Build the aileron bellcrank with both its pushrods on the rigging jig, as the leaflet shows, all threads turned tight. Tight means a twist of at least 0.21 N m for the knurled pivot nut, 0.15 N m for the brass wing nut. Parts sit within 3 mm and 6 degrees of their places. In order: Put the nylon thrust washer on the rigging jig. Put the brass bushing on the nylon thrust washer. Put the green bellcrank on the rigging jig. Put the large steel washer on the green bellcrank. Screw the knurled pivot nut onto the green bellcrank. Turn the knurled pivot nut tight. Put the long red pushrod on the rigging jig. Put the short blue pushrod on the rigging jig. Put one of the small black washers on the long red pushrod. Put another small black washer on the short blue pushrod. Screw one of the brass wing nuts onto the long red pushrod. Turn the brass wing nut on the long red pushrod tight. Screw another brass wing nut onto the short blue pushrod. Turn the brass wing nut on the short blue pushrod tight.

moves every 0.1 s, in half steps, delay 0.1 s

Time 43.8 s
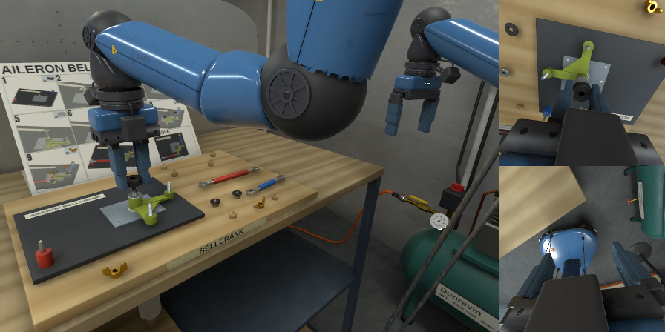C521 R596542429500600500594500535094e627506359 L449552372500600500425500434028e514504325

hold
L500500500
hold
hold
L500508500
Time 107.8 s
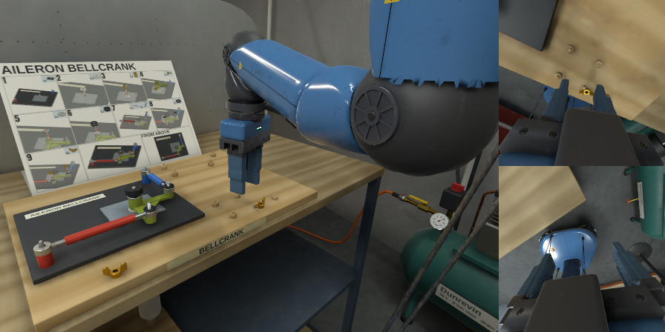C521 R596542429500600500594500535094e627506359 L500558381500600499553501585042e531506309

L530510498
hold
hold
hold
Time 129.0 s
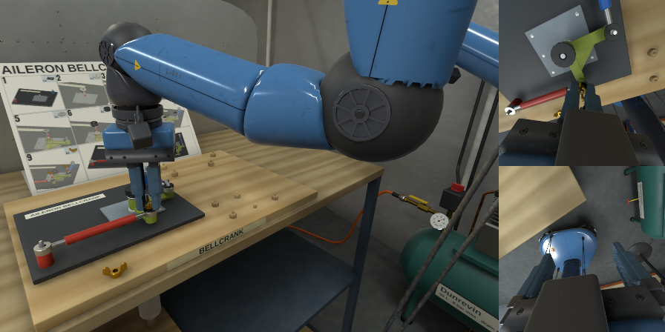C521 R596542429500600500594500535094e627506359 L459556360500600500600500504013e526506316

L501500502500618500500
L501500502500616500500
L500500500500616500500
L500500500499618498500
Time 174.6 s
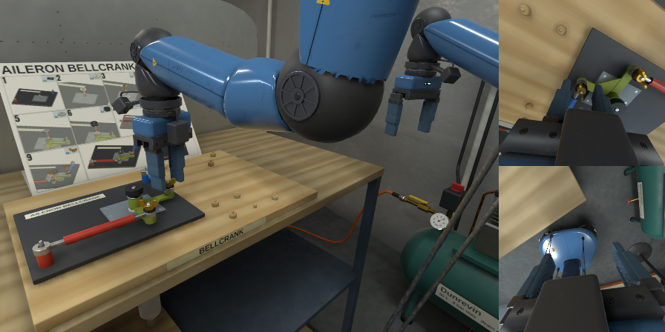C521 R596542429500600500594500535094e627506359 L462557382500600500448500415037e518505325

L500500500500404500500
L500500500500400500500
L500500500500400500500
L500498500500400500500
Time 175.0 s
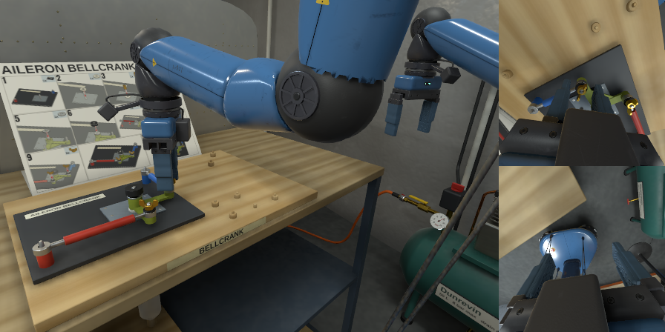C521 R596542429500600500594500535094e627506359 L462557382500600500514500401037e518505325

L500498500500400500500
L502500499500400500500
L502500499500400500500
L500500500500400500500
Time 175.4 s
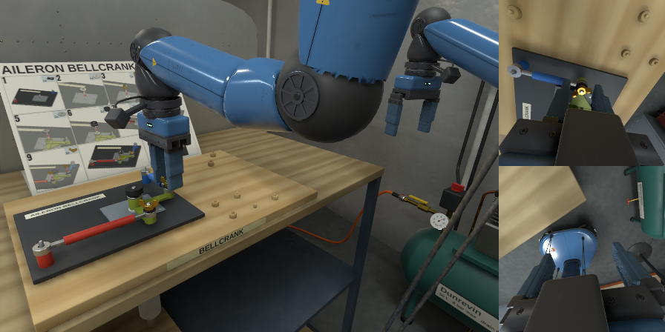C521 R596542429500600500594500535094e627506359 L462557382500600500579500438037e518505325

L500500500500400500500
L500500500500400500500
L500500500500400500500
L500498500500406500463
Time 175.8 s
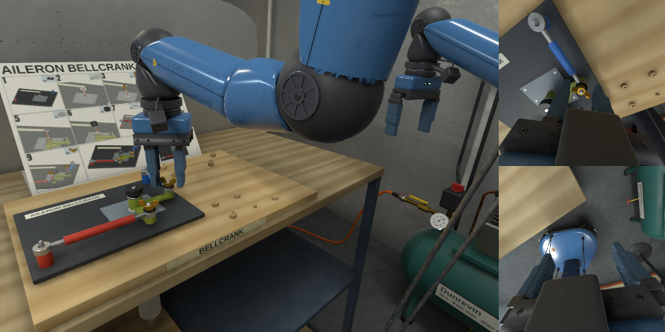C521 R596542429500600500594500535094e627506359 L462557382500600500599500511037e518505325

L500498500500442500500
hold
hold
hold
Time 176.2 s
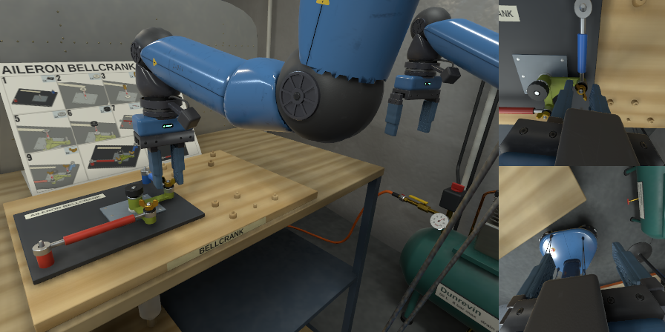C521 R596542429500600500594500535094e627506359 L462557382500600500585500553022e518505325

hold
L500500500500508500500
L500500500500542500500
L500500500500580500500
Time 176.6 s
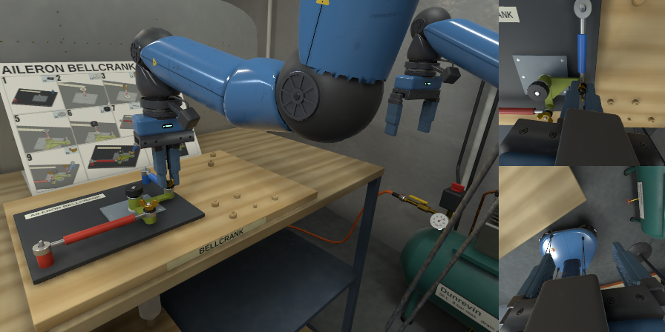C521 R596542429500600500594500535094e627506359 L462557382500600500586500551013e518505325

L500500500500596500500
L500500500500600500500
L500500500502600499500
L500500500502594499500
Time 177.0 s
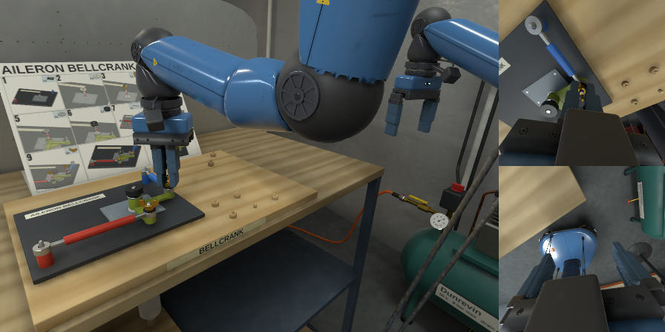C521 R596542429500600500594500535094e627506359 L462557382500600500599500486013e518505325

L500500500500560500500
hold
hold
hold
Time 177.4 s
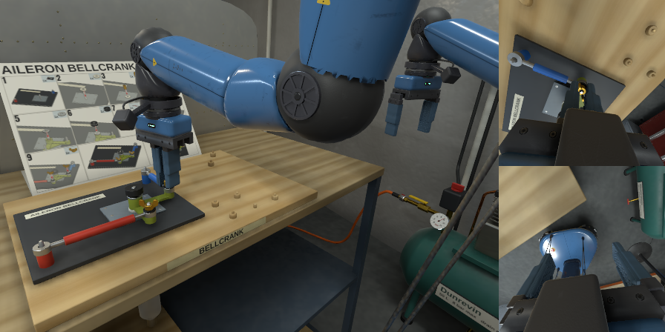C521 R596542429500600500594500535094e627506359 L462557382500600500583500445013e518505325

L500500500500502500510
hold
hold
hold
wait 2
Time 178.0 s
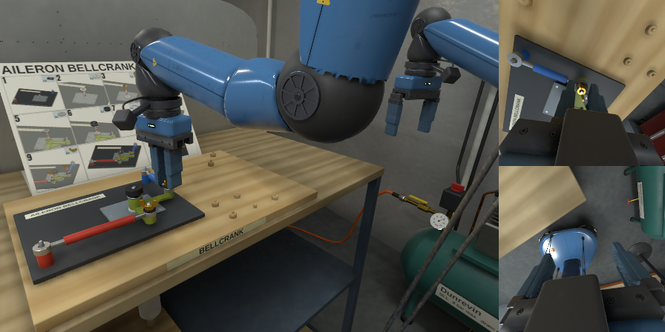C521 R596542429500600500594500535094e627506359 L462557382500600500583500444023e518505325

L500486500
L502460499
L512438487500500500537
L528430470
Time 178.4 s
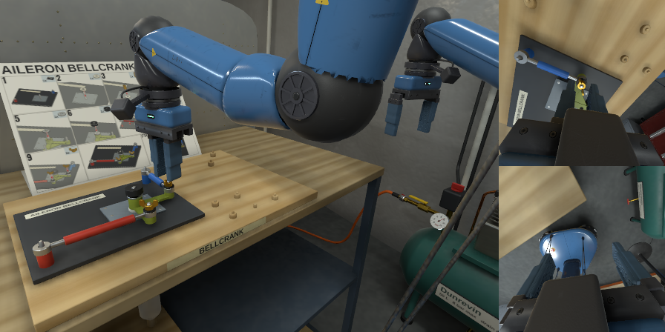C521 R596542429500600500594500535094e627506359 L462551382500600500583500444029e517505326

L538442460
L538464460
L529484469
hold
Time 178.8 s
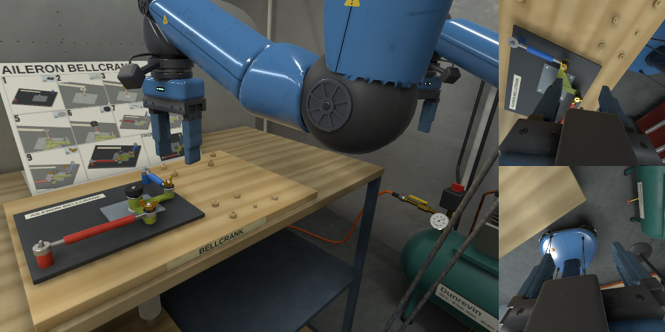C521 R596542429500600500594500535094e627506359 L470540374500600500583501444060e523506320

hold
hold
L500500500
hold
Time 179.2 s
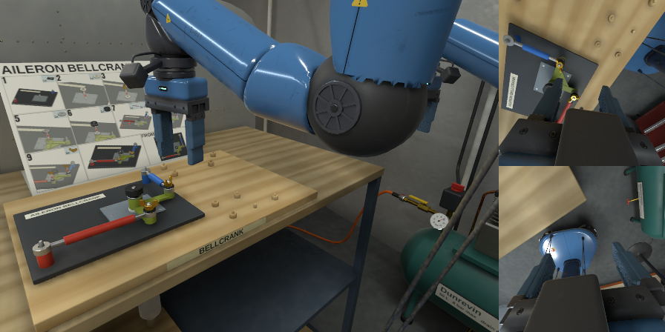C521 R596542429500600500594500535094e627506359 L470540374500600500583500444060e524506319

hold
hold
hold
hold
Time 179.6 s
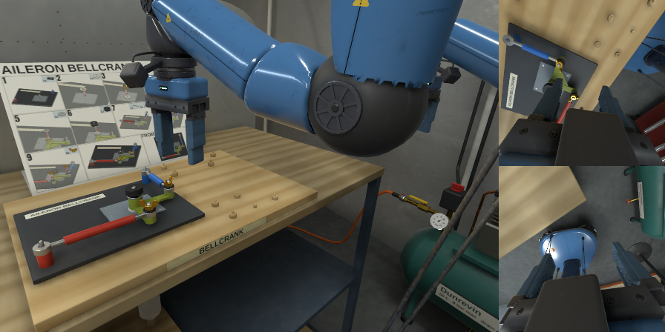C521 R596542429500600500594500535094e627506359 L470540373500600500583500444060e524506319

hold
hold
hold
hold
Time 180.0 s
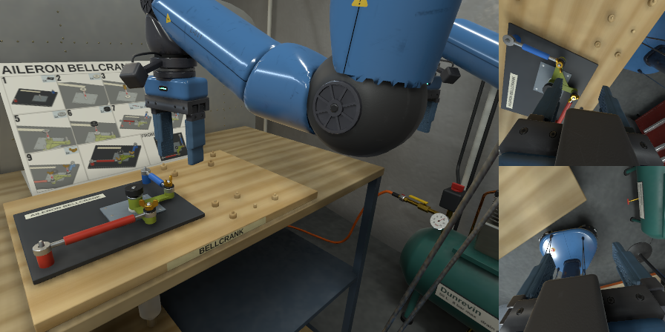C521 R596542429500600500594500535094e627506359 L470540373500600500583500444060e524506319

hold
hold
hold
hold
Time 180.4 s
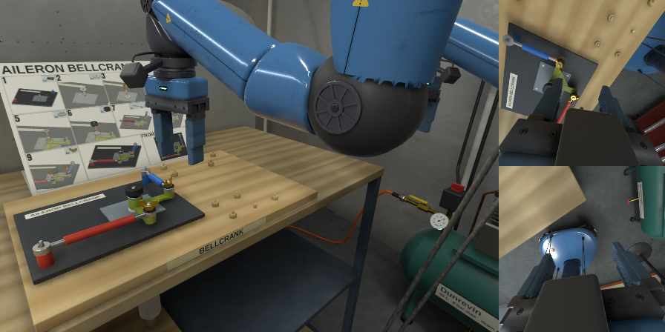C521 R596542429500600500594500535094e627506359 L470540373500600500583500444060e524506319

done
